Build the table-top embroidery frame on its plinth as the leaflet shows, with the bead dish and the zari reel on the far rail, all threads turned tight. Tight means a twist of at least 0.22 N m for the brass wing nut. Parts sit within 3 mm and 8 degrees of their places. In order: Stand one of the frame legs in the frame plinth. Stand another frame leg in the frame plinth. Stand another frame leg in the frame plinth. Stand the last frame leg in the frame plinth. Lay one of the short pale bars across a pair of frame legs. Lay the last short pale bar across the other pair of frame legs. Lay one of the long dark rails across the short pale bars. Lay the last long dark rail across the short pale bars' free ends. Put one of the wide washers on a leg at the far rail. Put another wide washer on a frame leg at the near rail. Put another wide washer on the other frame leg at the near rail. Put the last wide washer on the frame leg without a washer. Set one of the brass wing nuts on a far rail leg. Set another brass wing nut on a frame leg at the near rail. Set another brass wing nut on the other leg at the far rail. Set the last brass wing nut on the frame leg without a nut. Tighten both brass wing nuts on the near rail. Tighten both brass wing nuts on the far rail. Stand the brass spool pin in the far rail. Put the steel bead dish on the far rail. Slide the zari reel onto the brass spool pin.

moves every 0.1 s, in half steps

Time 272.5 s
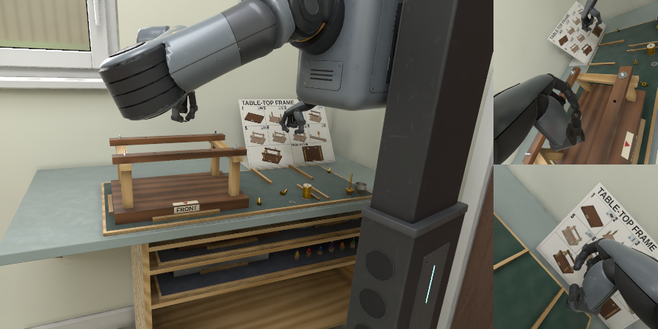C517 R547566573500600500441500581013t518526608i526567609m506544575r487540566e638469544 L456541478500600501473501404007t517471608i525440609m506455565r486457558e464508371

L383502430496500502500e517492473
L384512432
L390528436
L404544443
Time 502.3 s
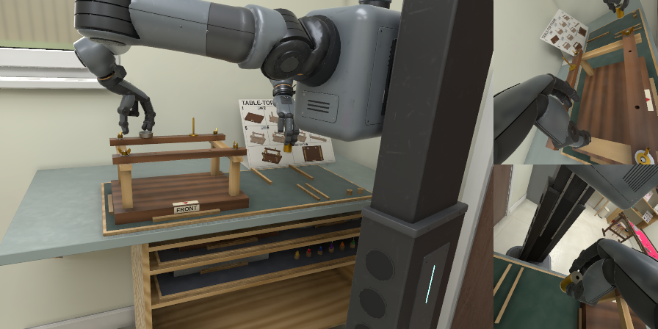C517 R532555509499600498506498400016t517531623i525565625m506564624r486543556e615528543 L426547484500600500446500416058t517490623i527416625m506416625r487460567e448484387

R390420523497526499500
R385428525497526499500
R382436524498528501500
R378444525498528501500
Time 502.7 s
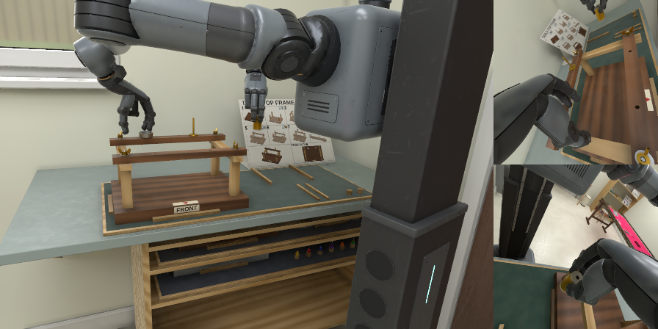C517 R508540514500600496487496401016t517531623i525565625m506564624r486543556e593522546 L426547484499600500446500416058t517490623i527416625m506416625r487460567e448484387

R376450526498528501500
R375456527498528501500
R372462526498530501500t501516495i499491497m500492497
R374472525498530501500
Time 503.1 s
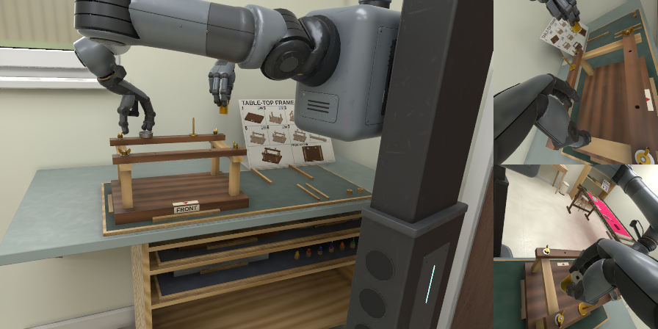C517 R480531520501600493466494406016t517531623i525565624m506564624r486543556e572512543 L426547484499600500446500416058t517490623i527416625m506416625r487460567e448484387

R376482526498530501500
R396500522500526500500
R425518517500522500500
R457524512503514501500
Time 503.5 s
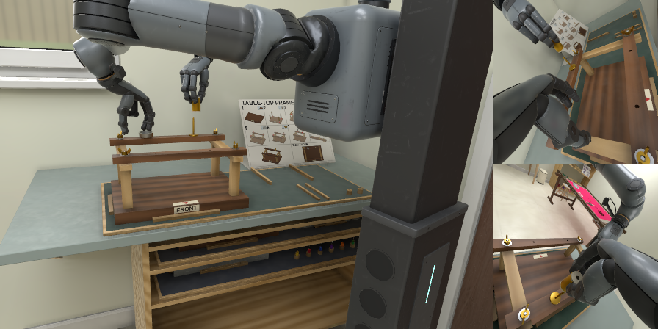C517 R461532523501600491450493414016t517531623i525565624m506564624r486543556e555503535 L426547484500600500446500416058t517490623i527416625m506416625r487460567e448484387

R483514507
hold
R501502502501502502500
hold
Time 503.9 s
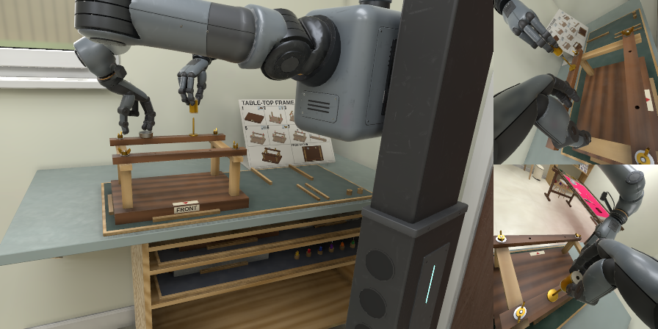C517 R460533524500600493449494414016t517531623i525565624m506564624r486543556e554503533 L426547484500600500446500416058t517490623i527416625m506416625r487460567e448484387

hold
hold
R503510501499500503500
R503518501498500505500
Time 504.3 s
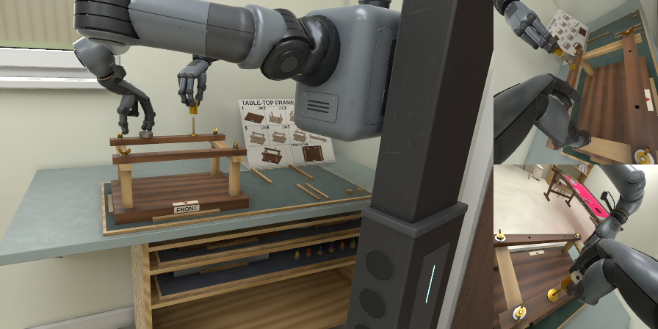C517 R460534524499600492449493414016t517531623i525565624m506564624r486543556e555504534 L426547484500600500446500416058t517490623i527416625m506416625r487460567e448484387

R503520501498500505500
R501518502
hold
hold
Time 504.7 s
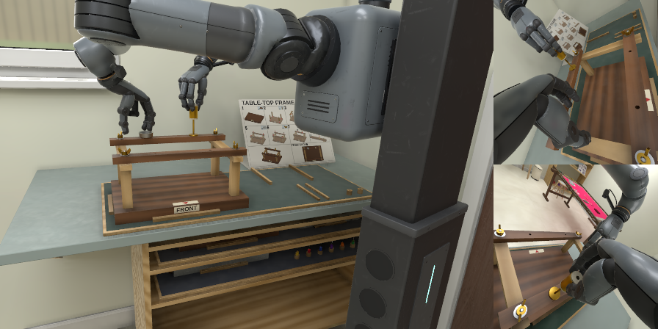C517 R460537524497600491449491415016t517531623i525565624m506564624r486543556e556507534 L426547484500600500446500416058t517490623i527416625m506416625r487460567e448484387

R499500498
hold
R502502499
R502514499
R500530500e503506501
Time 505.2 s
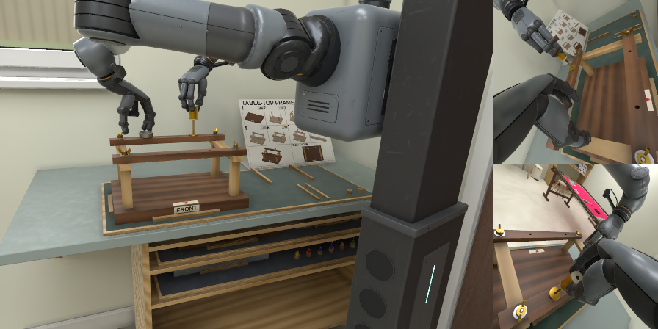C517 R460538524497600492449491414016t517531623i525565624m506564624r486543556e556508534 L426547484500600500446500416058t517490623i527416625m506416625r487460567e448484387

R500542500
R501546502
R502542499 L500500500
R500534500
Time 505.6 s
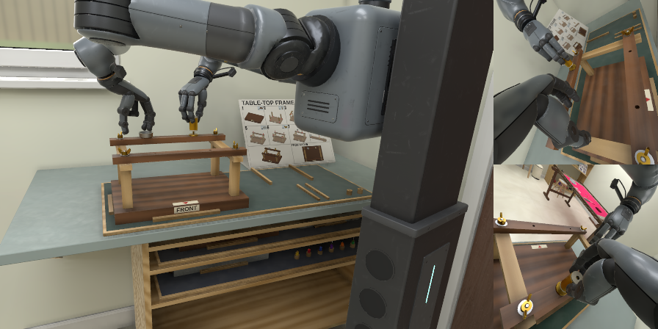C517 R460548524497600491449491415016t517531623i525565624m506564624r486543556e557511533 L426547484500600500446500416058t517490623i527416625m506416625r487460567e448484387

R500520500
Rt502517495
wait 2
R500502500t501509498i500495499m500496499
Rt500499500i500499500m500499500
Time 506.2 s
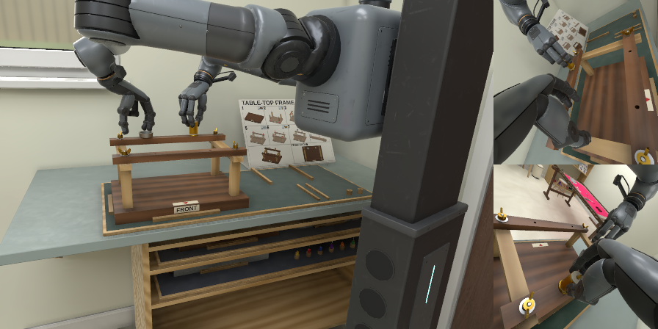C517 R459550524497600492449491415018t517530623i525565625m506564624r486543556e557512533 L426547484500600500446500416058t517490623i527416625m506416625r487460567e448484387

Ri500501500m500501500
Rt500499500i500502500m500502500
Rt500499500i500502500m500503500
Rt500498500i500503500m500503500
Rt500490500i501508500m500508500r500499504
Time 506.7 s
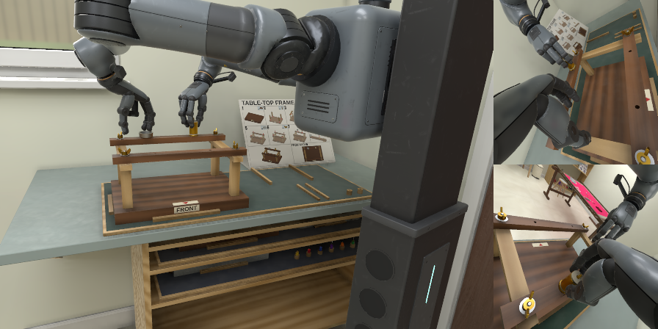C517 R459550524497600491449491415023t516528623i525568625m506567624r486543556e557512533 L426547484500600500446500416058t517490623i527416625m506416625r487460567e448484387

Rt500489500i501509500m500509500r500499505
Ri501505500r500499505
Rr500499505
Rr500499505
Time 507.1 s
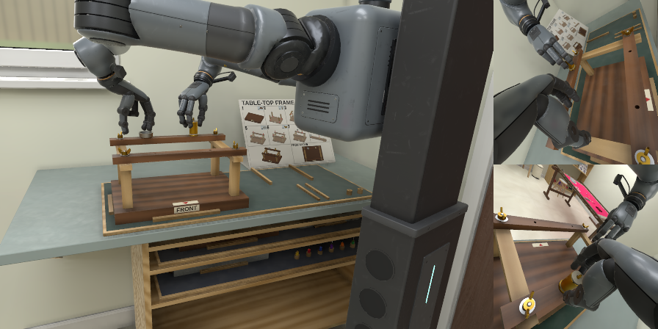C517 R459550524497600491449491415041t516518623i526576625m506576624r487541562e557512533 L426547484500600500446500416058t517490623i527416625m506416625r487460567e448484387

Rr500499504
hold
hold
R503472501t500494500i501506500m500505500 L503474501t500505500i500495500m500495500
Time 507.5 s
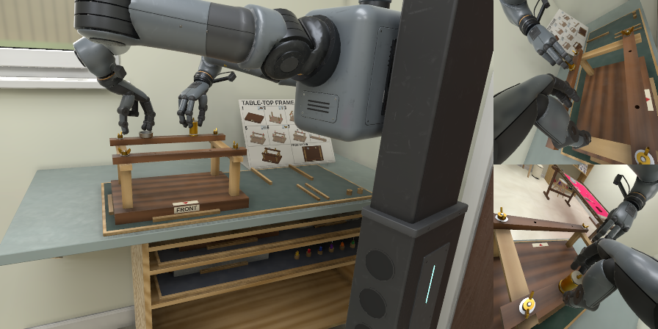C517 R460550524497600491449491415042t516517623i526576625m506576624r487540566e557512533 L426546484500600500446500416058t517490623i527416625m506416625r487460567e448484387

R509442505500502500500t500489500i501511500m500511500 L507444506t500511500i501489500m500489500
R536430519502510499500t500484500i501516500m500516500 L520418516
R568436538502520499500t500486500i501513500m500514500 L536408524
R595452555502526499500i501508500e603512559 L550408537
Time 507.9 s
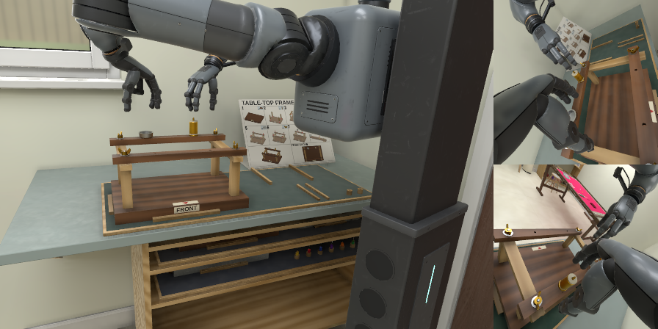C517 R469536529496600493441492420076t516501624i528593625m506593625r487540566e565511540 L431529488499600501446500416079t517501623i528405625m506405625r487460567e448481387

R609468563501526497500e616514553 L559416547e493488518
R614482565501526497500 L555438544
R613486563501528497500 L544458533
R611490562501528497500 L524480516
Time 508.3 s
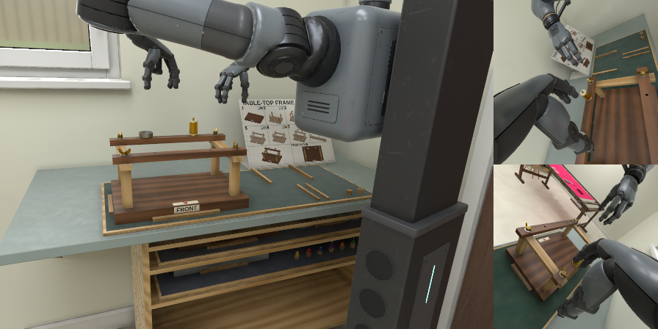C517 R490532542496600495427494432080t516498623i528595625m506595625r487540566e590514549 L441518496499600500446500416080t517501623i528405625m506405625r487460567e447479391

R613494563503526497500
R613498563502526495500
R614498565500526496500 L500500500
R612500565500526496500e609484485
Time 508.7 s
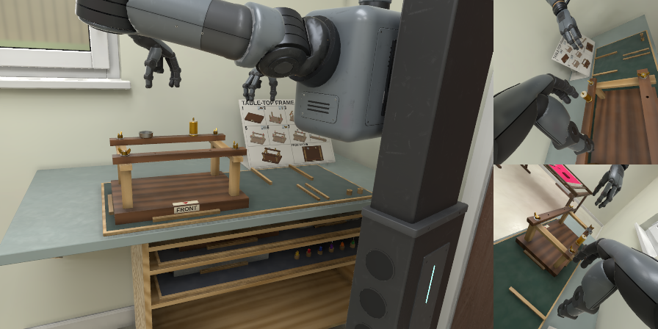C517 R517531557497600498414496449080t516498623i528595625m506595625r487540566e615514549 L442517496500600500446500416080t517501623i528405625m506405625r487460567e447479392

R613502567501526497500
R611504562501526497500
R605504558500526496500
R586504548500524496500
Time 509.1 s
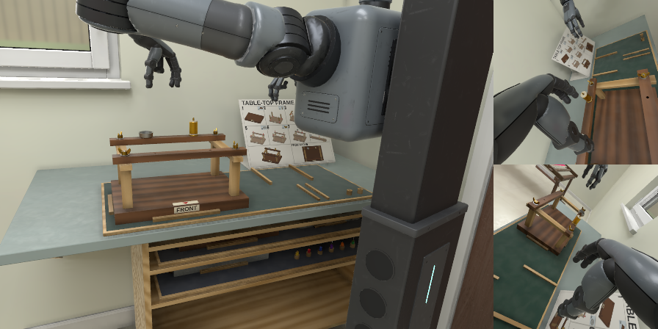C517 R540532570499600499406498467080t516498623i528595625m506595625r487540566e636510543 L442517496500600500446500416080t517501623i528405625m506405625r487460567e447479392

R563504536500518496500
R533502521501510497500
R510500509
hold
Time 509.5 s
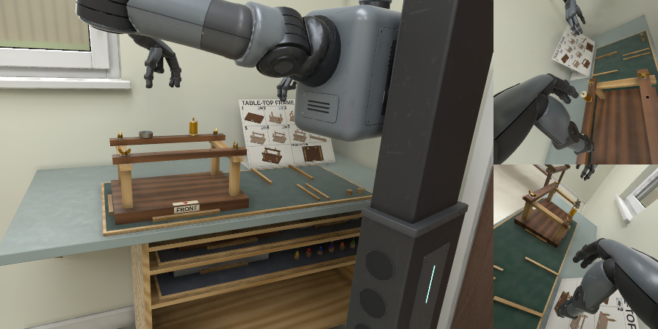C517 R547532574500600499404499473080t516498623i528595625m506595625r487540566e643508539 L442517496500600500446500416080t517501623i528405625m506405625r487460567e447479392

hold
hold
hold
hold
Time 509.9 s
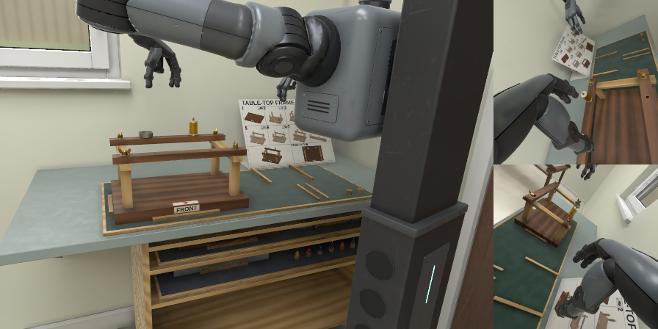C517 R547532574500600500404500473080t516498623i528595625m506595625r487540566e642508540 L442517496500600500446500416080t517501623i528405625m506405625r487460567e447479392

hold
hold
hold
hold
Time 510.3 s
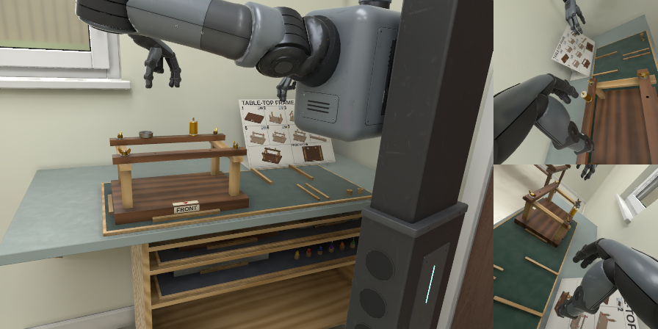C517 R546532574500600500404500473080t516498623i528595625m506595625r487540566e642508540 L442517496500600500446500416080t517501623i528405625m506405625r487460567e447479392

done
